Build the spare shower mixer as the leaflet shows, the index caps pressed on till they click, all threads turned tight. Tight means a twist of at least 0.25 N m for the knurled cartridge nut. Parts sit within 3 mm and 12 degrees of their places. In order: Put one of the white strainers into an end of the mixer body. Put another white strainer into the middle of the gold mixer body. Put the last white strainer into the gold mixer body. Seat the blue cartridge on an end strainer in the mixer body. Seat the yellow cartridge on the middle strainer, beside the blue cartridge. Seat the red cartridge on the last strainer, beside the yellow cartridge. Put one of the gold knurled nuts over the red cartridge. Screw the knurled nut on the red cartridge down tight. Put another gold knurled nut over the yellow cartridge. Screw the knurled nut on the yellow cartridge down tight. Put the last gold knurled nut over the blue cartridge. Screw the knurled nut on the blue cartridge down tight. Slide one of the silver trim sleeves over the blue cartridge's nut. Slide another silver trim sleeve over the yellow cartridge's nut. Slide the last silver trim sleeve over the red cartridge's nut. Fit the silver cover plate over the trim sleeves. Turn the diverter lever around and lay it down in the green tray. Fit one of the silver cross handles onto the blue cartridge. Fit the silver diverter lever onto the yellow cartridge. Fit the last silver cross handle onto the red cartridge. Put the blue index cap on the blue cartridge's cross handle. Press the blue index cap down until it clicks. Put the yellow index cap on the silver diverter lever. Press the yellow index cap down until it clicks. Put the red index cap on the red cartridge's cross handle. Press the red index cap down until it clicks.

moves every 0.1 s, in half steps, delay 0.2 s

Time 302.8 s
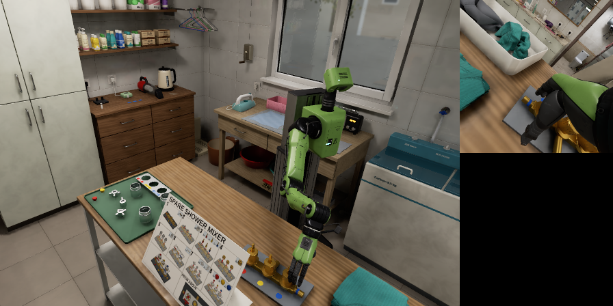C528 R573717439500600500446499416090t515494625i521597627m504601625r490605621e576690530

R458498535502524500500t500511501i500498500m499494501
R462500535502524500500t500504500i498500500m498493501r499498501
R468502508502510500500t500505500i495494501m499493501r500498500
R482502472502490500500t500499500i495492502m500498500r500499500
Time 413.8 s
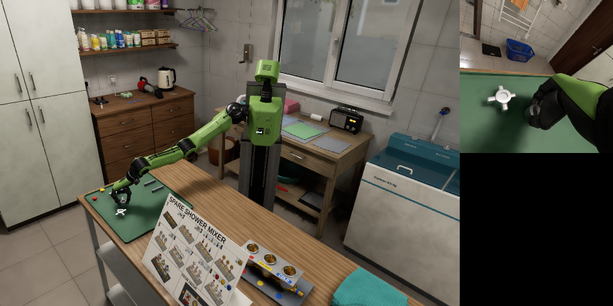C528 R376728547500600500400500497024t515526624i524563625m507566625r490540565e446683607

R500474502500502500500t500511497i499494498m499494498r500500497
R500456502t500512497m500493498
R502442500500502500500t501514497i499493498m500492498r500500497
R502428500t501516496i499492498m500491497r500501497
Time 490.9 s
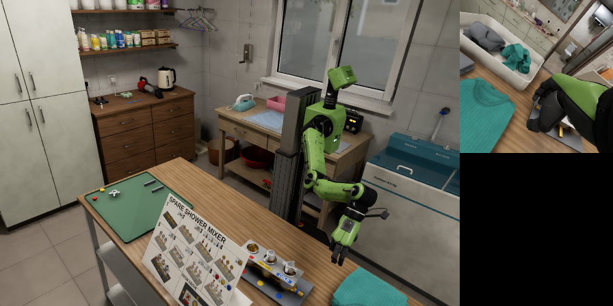C528 R599692438500600500433500426042t515518624i524575625m506575625r490540566e599673519

B424500498
B425500499
B425500500
B426500499
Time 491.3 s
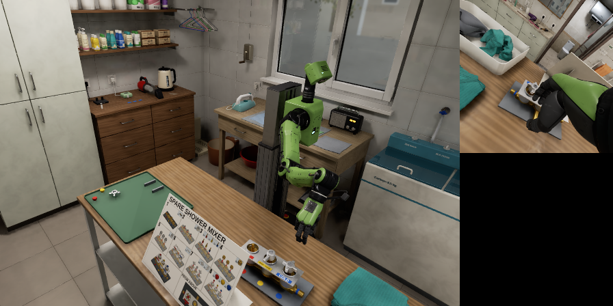C528 R575692461500600500433500426042t515518624i524575625m506575625r490540566e574673542

B427500499
B429500500
B430500500
B432500500
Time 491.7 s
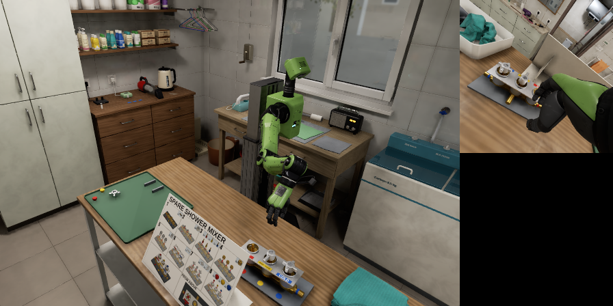C528 R551692483500600500433500426042t515518624i524575625m506575625r490540566e551673564

B435500500
B438500500
B440500500
B443500500
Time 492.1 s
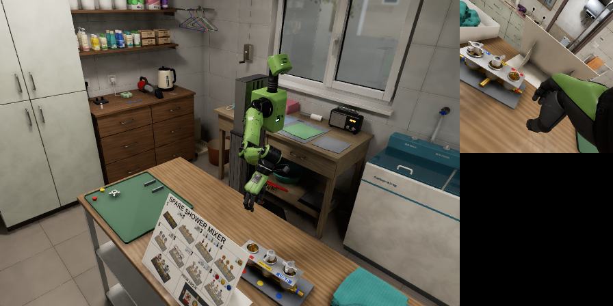C528 R530692504500600500433500426042t515518624i524575625m506575625r490540566e530673585

B447500499
B450500499
B453500500
B457500500
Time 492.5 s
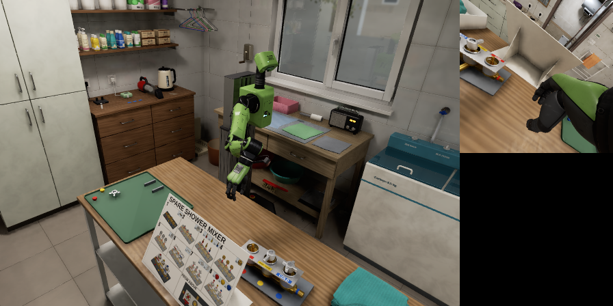C528 R513692520500600500433500426042t515518624i524575625m506575625r490540566e512673602

B460500500
B464500500
B469500500
B474500500
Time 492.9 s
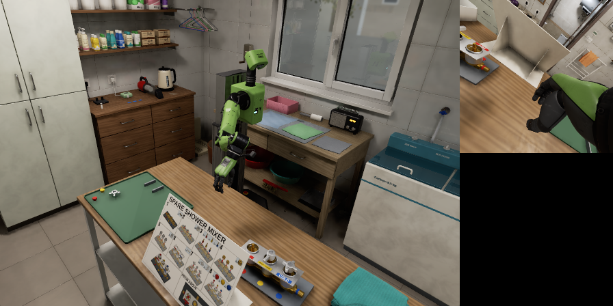C528 R499692533500600500433500426042t515518624i524575625m506575625r490540566e498673616

B479500500
B483500500
B487500500
B491500501
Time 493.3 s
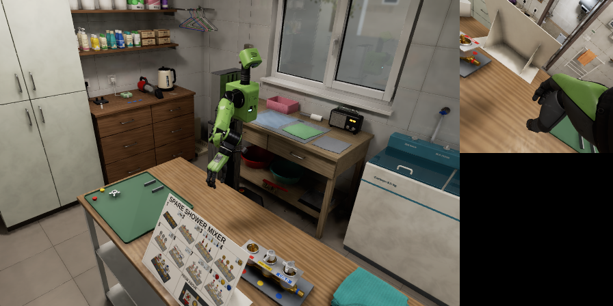C528 R492692541500600500433500426042t515518624i524575625m506575625r490540566e490673624

hold
B496500504
B492500511
B485499520
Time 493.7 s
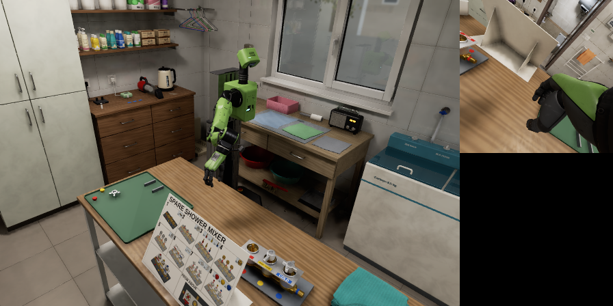C528 R489692543500600500432500426042t515518624i524575625m506575625r490540566e486673627

R500496504 B478499528
B471499534
B465499541
B459498550
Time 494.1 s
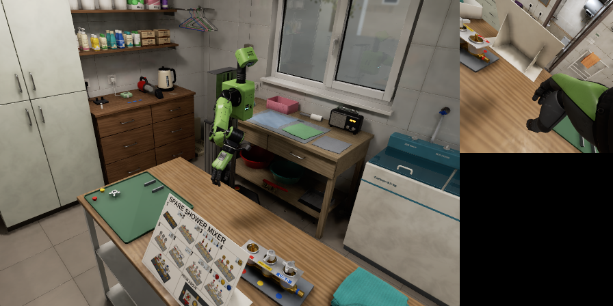C528 R498692546500600500438500422042t515518624i524575625m506575625r490540566e489673629

R500500502 B454497557
B449497562
R502498502 B445497566
B441496572
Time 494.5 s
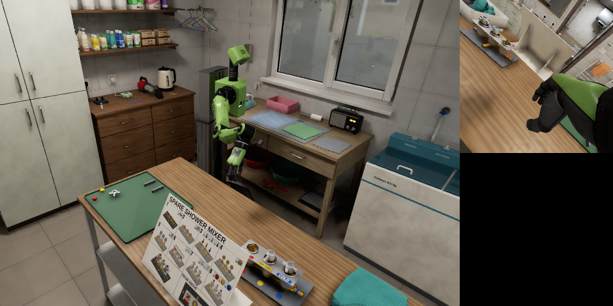C528 R517692558500600500451500413042t515518624i524575625m506575625r490540566e494673638

B438495577
B435495579
B434495579
B433495580
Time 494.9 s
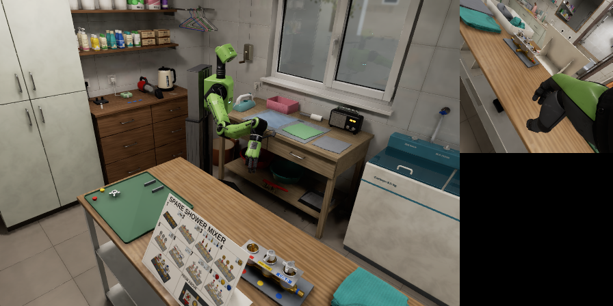C528 R539692580500600500472500404042t515518624i524575625m506575625r490540566e499673651

B433495582
R502502500 B433495582
B434495581
B437495578
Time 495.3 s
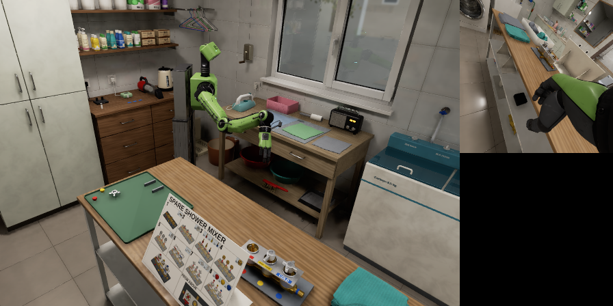C528 R556692608500600500496500400042t515518624i524575625m506575625r490540566e500673668

B440495574
R502500498 B443496569
B447496563
B452496558
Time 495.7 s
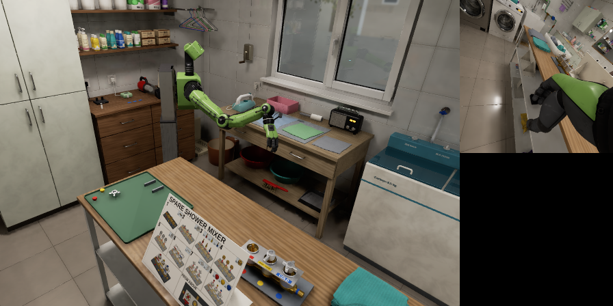C528 R567692638500600500520500402042t515518624i524575625m506575625r490540566e498673684

R502500500 B457497552
B462497544
B468498536
R502500498 B474498528
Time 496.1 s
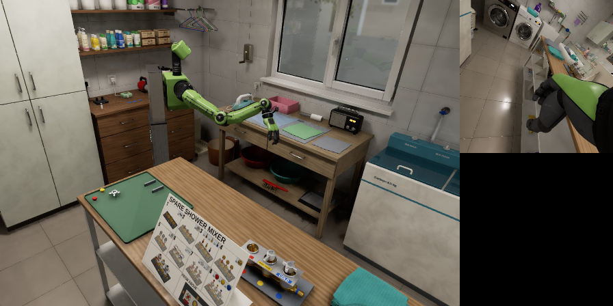C528 R569692662500600500536500407042t515518624i524575625m506575625r490540566e493673695

B481499519
B489499511
R500502498 B495499504
B497499497
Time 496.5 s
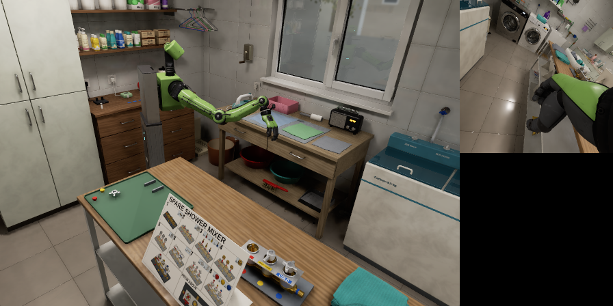C528 R569692673500600500544500410042t515518624i524575625m506575625r490540566e490673701

B495499488
B490499477
B485500466
R496496496 B481500454
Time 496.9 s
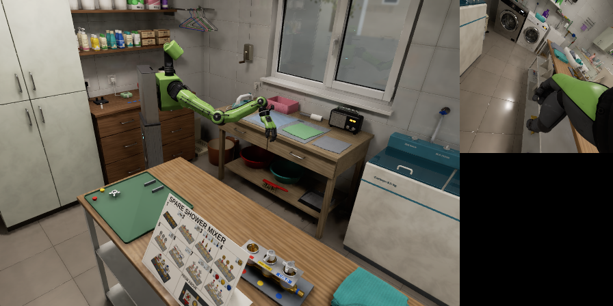C528 R565692668500600500542500409042t515518624i524575625m506575625r490540566e487673698

B477500443
R500498498 B473501433
R498498498 B470502423
B467502417
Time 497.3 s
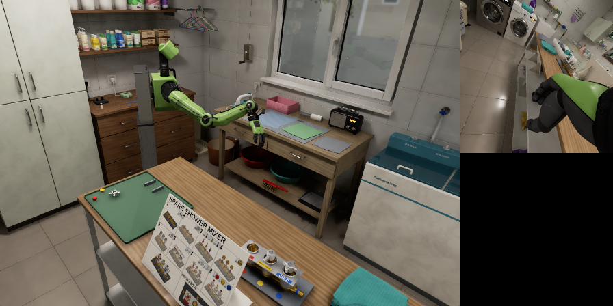C528 R543692644500600500531500405042t515518624i524575625m506575625r490540566e471673685

R496498498 B465503414
B464503411
R498498502500502500500 B463504410
B463504410
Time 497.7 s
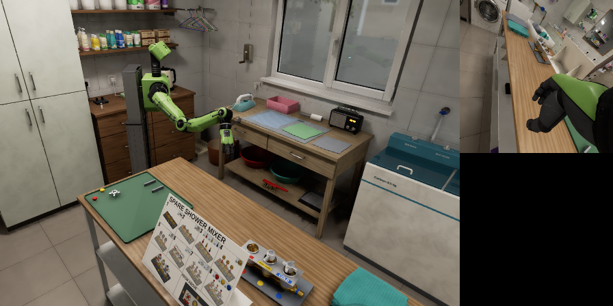C528 R497692606500600500509500400042t515518624i524575625m506575625r490540566e438673664

B464504413
B465504418
B466504423
B469504429
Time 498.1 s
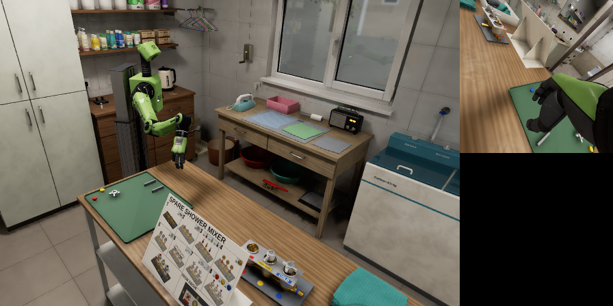C528 R437692579500600500483500401042t515518624i524575625m506575625r490540566e395673649

B471503436
B475503446
R504500502 B479502455
R506500502 B483502465
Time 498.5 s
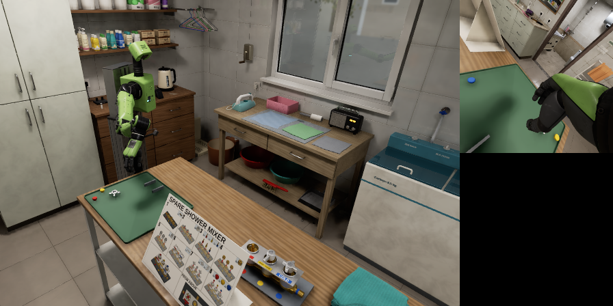C528 R384692568500600500464501407042t515518624i524575625m506575625r490540566e355673645

B487502475
B492502485
R506500502500498502500 B497502494
hold
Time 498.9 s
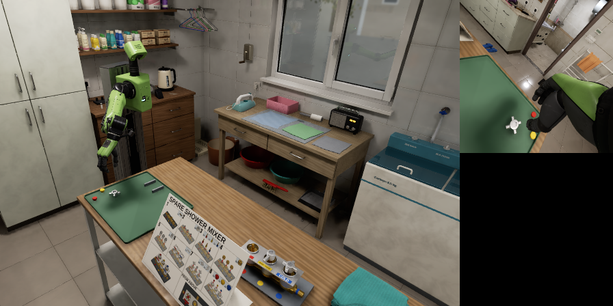C528 R358692567500600500454500411042t515518624i524575625m506575625r490540566e334673647

R504502500
hold
hold
hold
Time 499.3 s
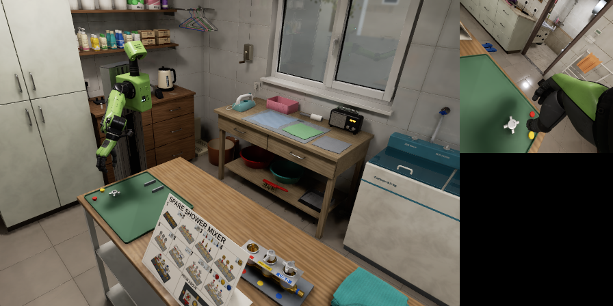C528 R358692567500600500455500411042t515518624i524575625m506575625r490540566e332673647

hold
hold
R506514500 B500500500
R512532500
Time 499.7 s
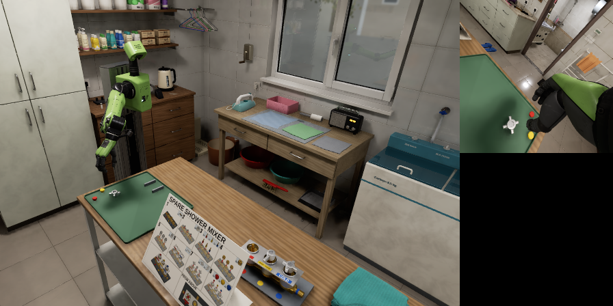C528 R357692567500600500455500411042t515518624i524575625m506575625r490540566e332673647

R512552500500502500500
R506566500500506500500
R500580500500508500500
R500588500500506500500
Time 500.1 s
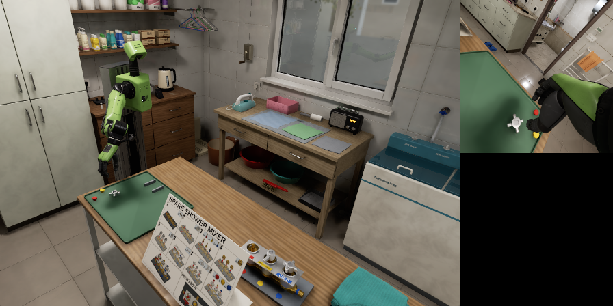C528 R359700567500600500454500411042t515518624i524575625m506575625r490540566e333676648

R500586502500504500500
R500576502
R500562500
R500550500
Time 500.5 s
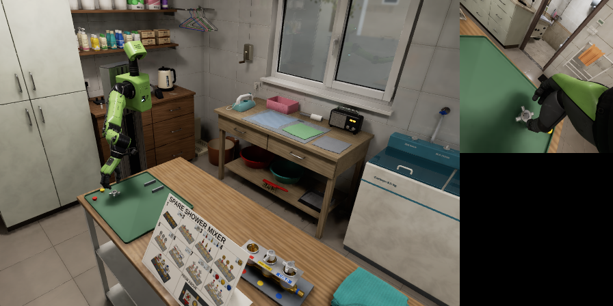C528 R359718567500600501450500413042t515518624i524575625m506575625r490540566e332682651

R500534500500498500500
R500518500
R500506500
hold
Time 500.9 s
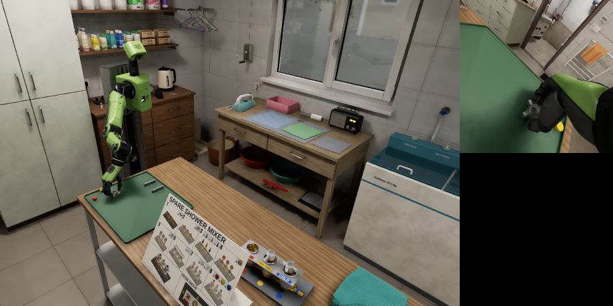C528 R359728567500600501451500413042t515518624i524575625m506575625r490540566e333686652

R502500500
hold
hold
hold
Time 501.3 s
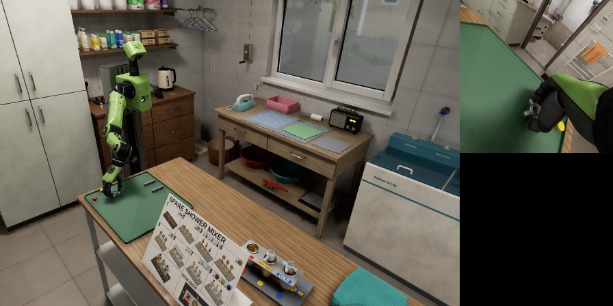C528 R359729567500600501451500413042t515518624i524575625m506575625r490540566e333686652

Rt500505500i500496500m500496500
hold
Ri500496500m500495500
Rt500504500i500496500m500495500
Ri500496500
